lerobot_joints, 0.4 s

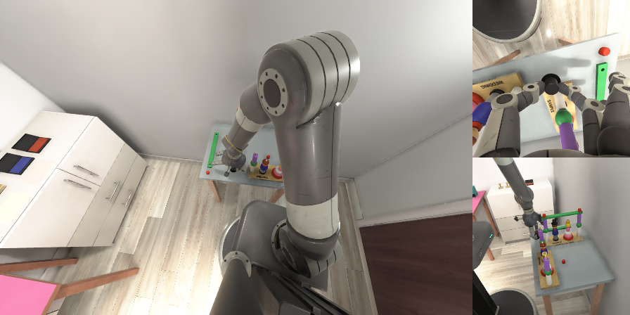R joints -43 28 5 132 -17 17 -29, 344 302 98, 8 6 -99, 11 99 7, 21, tips 0 -23 176, 30 111 168, 0 21 178, -30 111 168. Torso joints 771. Camera 2 177 871, 46 15 -88, 31 -95 0
{"j1.pos": -43.3, "j2.pos": 28.0, "j3.pos": 4.5, "j4.pos": 132.3, "j5.pos": -16.6, "j6.pos": 16.6, "j7.pos": -28.9, "grip.pos": 14, "thumb_x.pos": 0.0, "thumb_y.pos": -22.7, "thumb_z.pos": 175.6, "index_x.pos": 30.3, "index_y.pos": 111.0, "index_z.pos": 167.9, "middle_x.pos": 0.0, "middle_y.pos": 21.4, "middle_z.pos": 178.1, "ring_x.pos": -30.3, "ring_y.pos": 111.3, "ring_z.pos": 167.6, "t1.pos": 770.6}

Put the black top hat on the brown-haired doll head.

{"j1.pos": -37.7, "j2.pos": 14.7, "j3.pos": 10.4, "j4.pos": 131.5, "j5.pos": -16.0, "j6.pos": 33.3, "j7.pos": -38.2, "grip.pos": 4, "thumb_x.pos": 0.0, "thumb_y.pos": -11.2, "thumb_z.pos": 171.9, "index_x.pos": 30.3, "index_y.pos": 100.0, "index_z.pos": 174.3, "middle_x.pos": 0.0, "middle_y.pos": 3.4, "middle_z.pos": 170.9, "ring_x.pos": -30.3, "ring_y.pos": 99.0, "ring_z.pos": 175.2, "t1.pos": 770.5}
